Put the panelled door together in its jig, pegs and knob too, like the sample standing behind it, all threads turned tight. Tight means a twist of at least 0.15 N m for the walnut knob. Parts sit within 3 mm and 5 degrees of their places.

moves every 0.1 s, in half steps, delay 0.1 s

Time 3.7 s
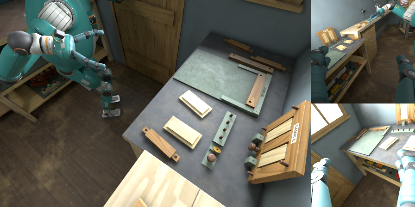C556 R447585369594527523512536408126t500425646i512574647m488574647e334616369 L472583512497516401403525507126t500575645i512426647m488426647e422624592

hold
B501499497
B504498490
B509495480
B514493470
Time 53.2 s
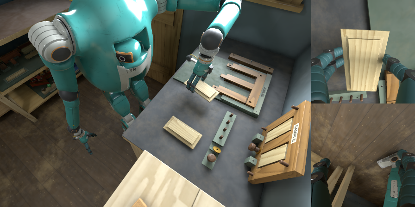C556 R375776343520597487487516598126t500425646i512574647m488574647e386650369 L550634371501600499572500570072t500545645i512457646m488457646e581573436

L540504592501488499500
L540504592501488499500
L541504593500488500500
L541504593500488500500
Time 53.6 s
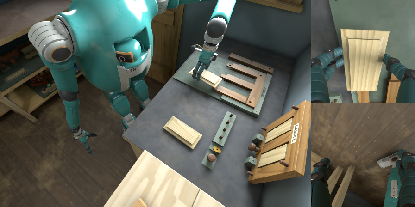C556 R375776343520597487487516598126t500425646i512574647m488574647e386650369 L560636394501600500564499577072t500545645i512457646m488457646e579566466

L540504595503488500500
L540506592503488500500
L537518586501490499500
L532528577500494500500
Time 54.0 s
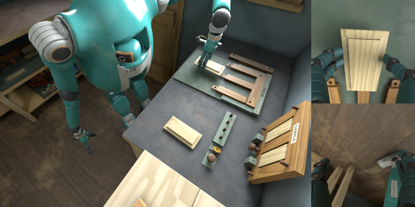C556 R375776343520597487487516598126t500425646i512574647m488574647e386650369 L568637412501600501558499581072t500545645i512457646m488457646e572559481

L525528556
L517522535
L508514518
hold
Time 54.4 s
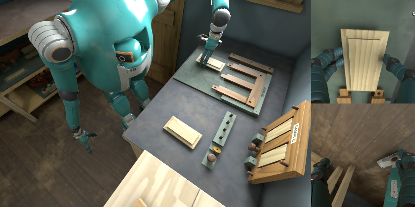C556 R375776343520597487487516598126t500425646i512574647m488574647e386650369 L573643423501600501557499582072t500545645i512457646m488457646e565553490

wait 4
L501498499
hold
hold
hold
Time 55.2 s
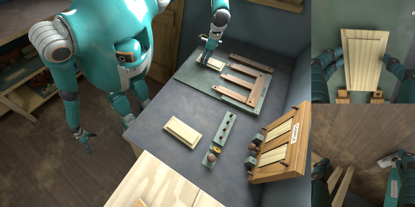C556 R375776343520597487487516598126t500425646i512574647m488574647e386650369 L573643423501600501557499582072t500545645i512457646m488457646e565553490

L500502497499500499500
L498506496497500497500
L498508496497500497500
L498508496497500497500
L503508494
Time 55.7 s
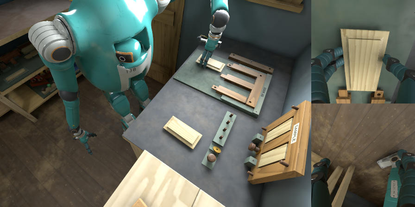C556 R375776343520597487487516598126t500425646i512574647m488574647e386650369 L573644422503600499557499582072t500545645i512457646m488457646e565554490

L507506496
L508504494
L508502494
L511500494
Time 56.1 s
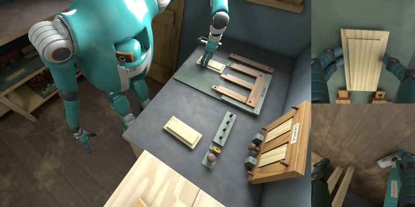C556 R375776343520597487487516598126t500425646i512574647m488574647e386650369 L574645421503600499557499582072t500545645i512457646m488457646e566555489

L511500494
L514500491
L501500499500500500500
L500500500499498499500
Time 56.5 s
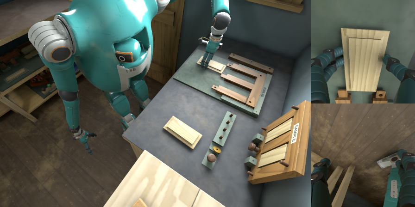C556 R375776343520597487487516598126t500425646i512574647m488574647e386650369 L575645421502600499557499582072t500546645i512457646m488457646e567556488

hold
hold
hold
hold
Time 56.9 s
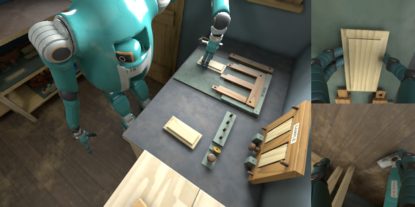C556 R375776343520597487487516598126t500425646i512574647m488574647e386650369 L575645421502600498556500583072t500545645i512457646m488457646e566555489

hold
L497500500
L493500502
L496500502501498499500
L501500499
L507500496
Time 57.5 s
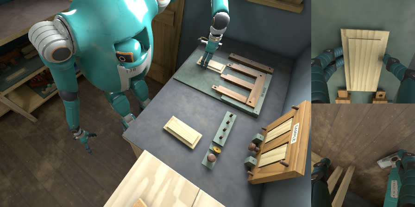C556 R375776343520597487487516598126t500425646i512574647m488574647e386650369 L574645421503600499556499583072t500545645i512457646m488457646e566556489

L511500494
L511500494
L510500493
L510500493
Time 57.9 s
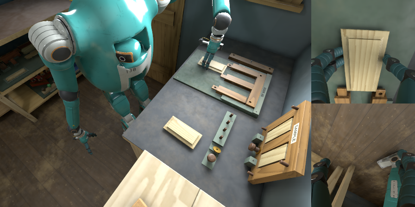C556 R375776343520597487487516598126t500425646i512574647m488574647e386650369 L576645420503600499556499583072t500545645i512457646m488457646e567557488

L511500494
L510502495
L508502494
L510502493
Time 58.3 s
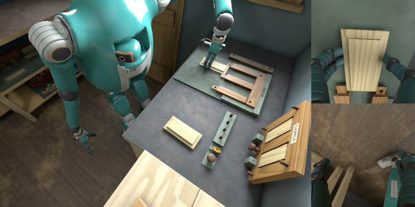C556 R375776343520597487487516598126t500425646i512574647m488574647e386650369 L578645418503600499556499583072t500545645i512457646m488457646e568557487

L510502493
L511500494
L511500494
L511502494
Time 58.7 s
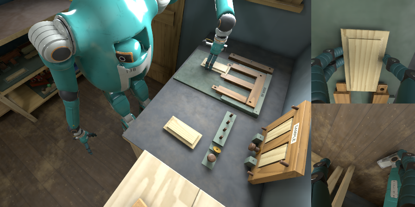C556 R375776343520597487487516598126t500425646i512574647m488574647e386650369 L580645417503600499556499583072t500545645i512457646m488457646e569558486

L510502493
L510500493
L511500494
L511502494
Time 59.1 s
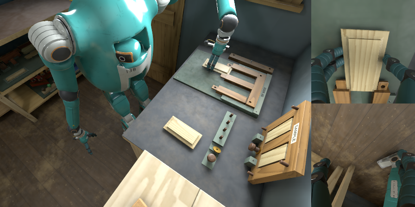C556 R375776343520597487487516598126t500425646i512574647m488574647e386650369 L582645415503600499556499583072t500545645i512457646m488457646e570560484

L510502495
L508500494
L510502493
L511502494
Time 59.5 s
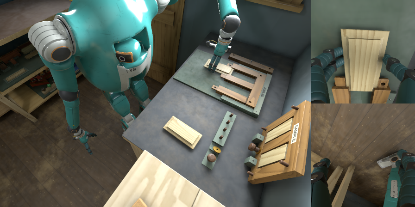C556 R375776343520597487487516598126t500425646i512574647m488574647e386650369 L584645414503600499556499583072t500545645i512457646m488457646e571560483

L511502494
L511502494
L511502494
L508502494
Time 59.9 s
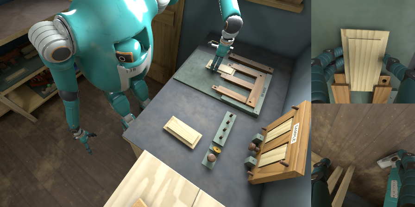C556 R375776343520597487487516598126t500425646i512574647m488574647e386650369 L587645412503600499556500583072t500545645i512457646m488457646e572562482

L508502494
L507502496
hold
hold
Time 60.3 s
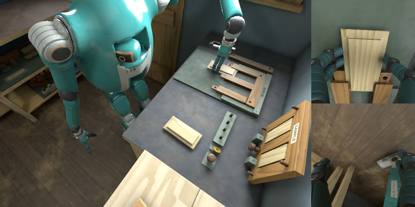C556 R375776343520597487487516598126t500425646i512574647m488574647e386650369 L588645411503600499556500583072t500545645i512457646m488457646e572562481

Lt500468493i500525496m500525496
L500500500t500485498i500512499m500512499
Lt500501500i500500501m500500501
Lt500501500i500498500m500498500
L500500500t500502500i500497500m500497500
L500500500t500503500i500496500m500496500
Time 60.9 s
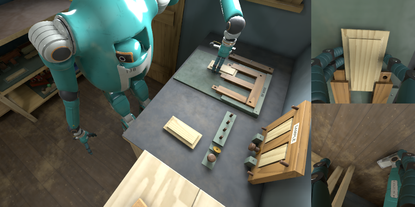C556 R375776343520597487487516598126t500425646i512574647m488574647e386650369 L588645411503600499556499583076t500548645i512455646m488455647e572562481

L500496500t500508500i500491500m500492500
L500478500t500509500i500487500m500490500
L498460496t500506500i500492500
L482456472501502501500i500497500
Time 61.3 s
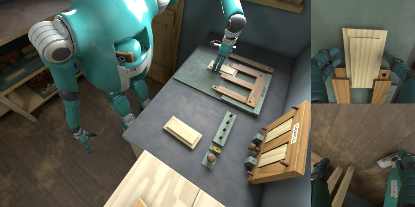C556 R375776343520597487487516598126t500425646i512574647m488574647e386650369 L588641411503600499556499583095t500557645i512444647m488445647e572561481

L461464445
L449482425500502500500
L443496417500502500500e532530431
L440502414501502501500e532532415
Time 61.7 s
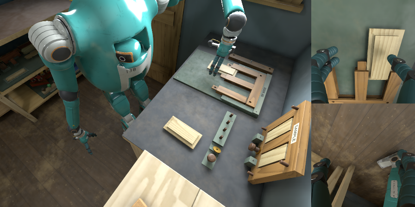C556 R375776343520597487487516598126t500425646i512574647m488574647e386650369 L579636399503600499557499582096t500557645i512444647m488444647e575564475

L442502413500504500500
L442504413
L443500414500502500500
L442502416501502501500
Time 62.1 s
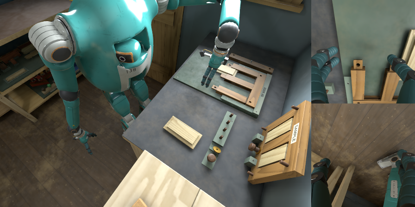C556 R375776343520597487487516598126t500425646i512574647m488574647e386650369 L566636380502600499558499581096t500557645i512444647m488444647e581571455

L440504414
L440504414500502500500
L440504414500504500500
L440502414e480510402
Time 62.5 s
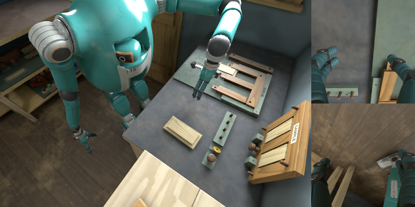C556 R375776343520597487487516598126t500425646i512574647m488574647e386650369 L553637361502600501560498580096t500557645i512444647m488444647e581577433

L440502414499502501500e473506403
L443502414499502501500e464506406
L442504416500504500500
L442502416
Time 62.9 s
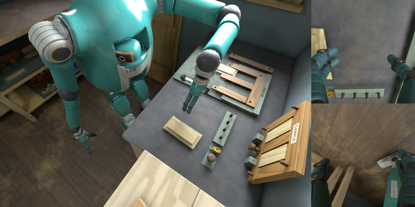C556 R375776343520597487487516598126t500425646i512574647m488574647e386650369 L540637343501600501561499579096t500557645i512444647m488444647e575579411

L442506416
L445508418499502501500
L449514425
L460516443
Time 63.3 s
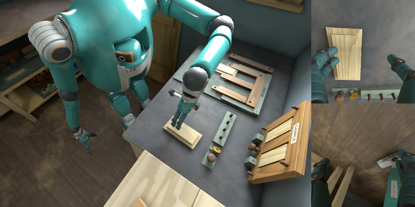C556 R375776343520597487487516598126t500425646i512574647m488574647e386650369 L528639325501600501563499578096t500557645i512444647m488444647e563581392

L475514463
L489508482
hold
L500500500
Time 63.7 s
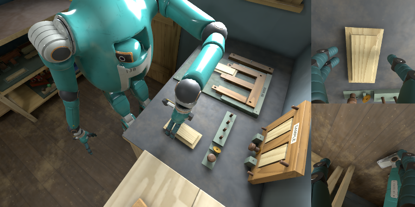C556 R375776343520597487487516598126t500425646i512574647m488574647e386650369 L523642318501600501563499578096t500557645i512444647m488444647e555582384

hold
L499502501t500493500i500504500m500504500
L500510503t500492500i500505500
L500518503t500494500i500505500m500505500
L501522501497500500500t500499500i500505500m500505500
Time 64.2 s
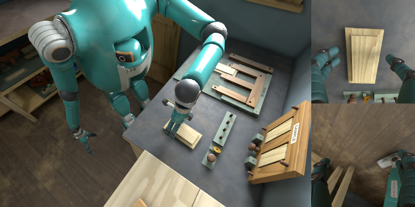C556 R375776343520597487487516598126t500425646i512574647m488574647e386650369 L523642318501600501563499578089t500552645i512446647m488446647e555583385

L500522500i500505500m500505500
L501520501t500499500i500505500m500505500
L500518500t500498500i500505500m500505500
L500510500t500497500i500505500m500505500
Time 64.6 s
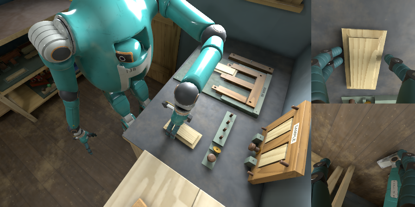C556 R375776343520597487487516598126t500425646i512574647m488574647e386650369 L523647318501600499563500578082t500551645i512452647m488452647e555585385

Lt500496500i500505500m500505500
L500500500i500505500m500505500
Lt500496500
Lt500483499i500512499m500512499
Lt500471496i500521497m500521497
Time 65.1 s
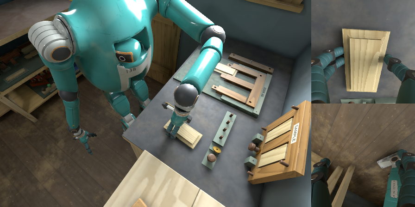C556 R375776343520597487487516598126t500425646i512574647m488574647e386650369 L523648318501600499563500578074t500548645i512457647m488457647e555586385

Lt500468494i500524496m500524496
Lt500466493i500527495m500527495
L500496500
L500476500
L502456504e510470501
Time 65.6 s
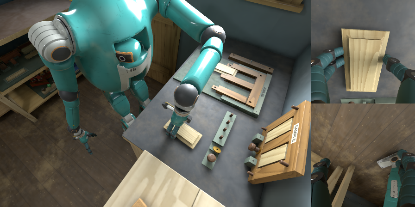C556 R375776343520597487487516598126t500425646i512574647m488574647e386650369 L523648318501600499563500578072t500546645i512457646m488457646e555586385

L511448527
L522452556
L531470578501498501500
L537494592503496500500
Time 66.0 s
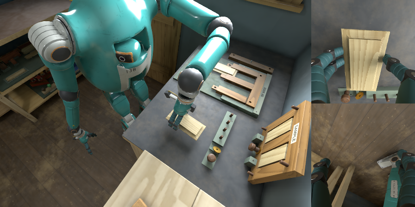C556 R375776343520597487487516598126t500425646i512574647m488574647e386650369 L526637326501600499563500578072t500546645i512457646m488457646e561580390

L539504596
L539502596500496500500
L539502596
L537504598503498500500e537490595
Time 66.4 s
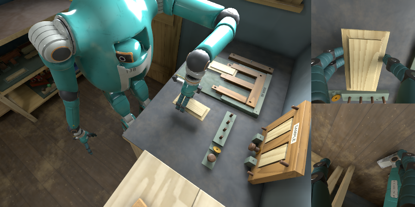C556 R375776343520597487487516598126t500425646i512574647m488574647e386650369 L535638347501600499560500580072t500546645i512457646m488457646e573581408

L536504596503498500500e532486595
L539504596
L539506596501496501500
L539502596
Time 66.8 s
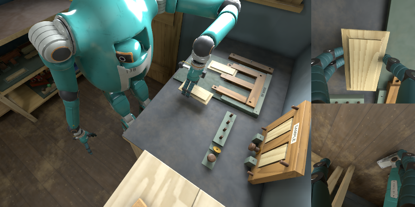C556 R375776343520597487487516598126t500425646i512574647m488574647e385650369 L544639371501600500559500581072t500546645i512457646m488457646e581578435

L537502598501496499500
L537504595
L536508591
L534512584501498501500
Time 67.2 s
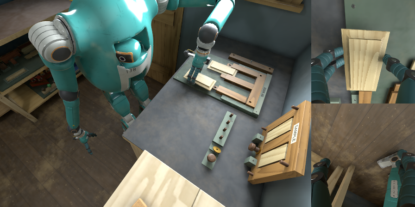C556 R375776343520597487487516598126t500425646i512574647m488574647e386650369 L552640389501600500557499582072t500546645i512457646m488457646e581574454

L525514564
L516512542
L508508521501500499500
hold
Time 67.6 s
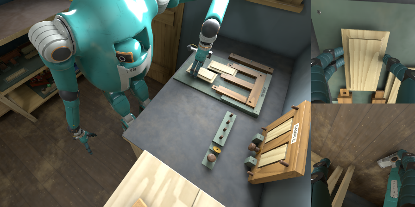C556 R375776343520597487487516598126t500425646i512574647m488574647e386650369 L557643402501600501557499582072t500546645i512457646m488457646e577568471

hold
hold
L500502500497500500500
L499506499494498500500
L500508497494498500500
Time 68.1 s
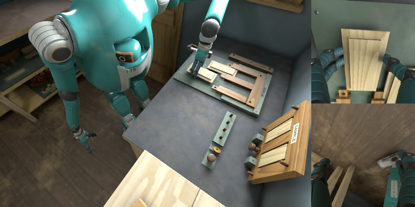C556 R375776343520597487487516598126t500425646i512574647m488574647e386650369 L557643402501600500557499582072t500546645i512457646m488457646e577568471

L504508496496498499500
L507508496
L507506496
L507506496
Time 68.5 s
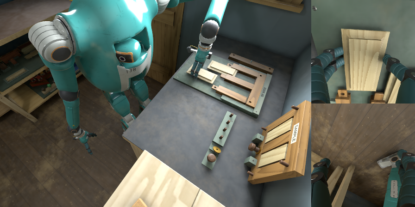C556 R375776343520597487487516598126t500425646i512574647m488574647e386650369 L557645401502600497555501583072t500546645i512457646m488457646e577569472

L508504494
L508502494
L510502493
L511500494
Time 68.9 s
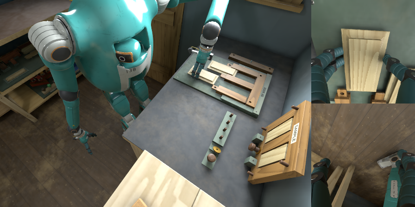C556 R375776343520597487487516598126t500425646i512574647m488574647e386650369 L559645400502600497555501583072t500546645i512457646m488457646e577570471

L511500494
L511502494
L508502494
L508502494
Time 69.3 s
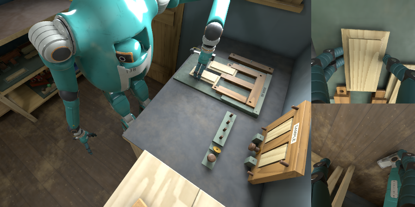C556 R375776343520597487487516598126t500425646i512574647m488574647e386650369 L561645399502600497555501583072t500546645i512457646m488457646e577570471

L510502493
L510500493
L508500494
L510502495
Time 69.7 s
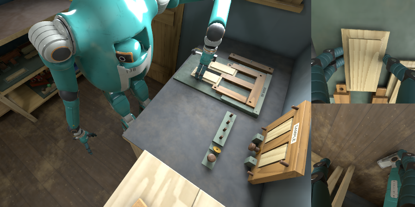C556 R375776343520597487487516598126t500425646i512574647m488574647e386650369 L563645397502600498555501583072t500546645i512457646m488457646e578571470

L511502494
L510502493
L510502493
L511500494
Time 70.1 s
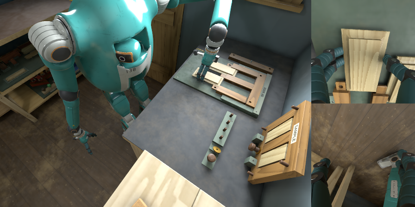C556 R375776343520597487487516598126t500425646i512574647m488574647e386650369 L565645396502600498555501583072t500546645i512457646m488457646e578571469

L511502494
L510502493e501494496
L510500493
L510502493
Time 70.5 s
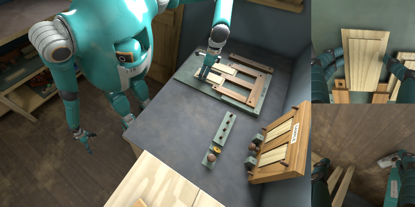C556 R375776343520597487487516598126t500425646i512574647m488574647e386650369 L567645395502600498555501583072t500546645i512457646m488457646e578571468

L508502494
L508502494
L511502494
L511502494
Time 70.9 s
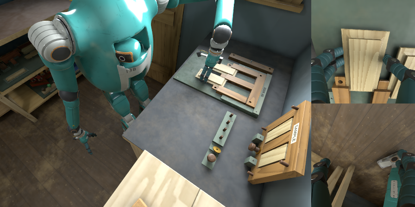C556 R375776343520597487487516598126t500425646i512574647m488574647e386650369 L569645393502600498555501583072t500546645i512457646m488457646e579571466

L511502494
L510502493
L510502493
L508502494
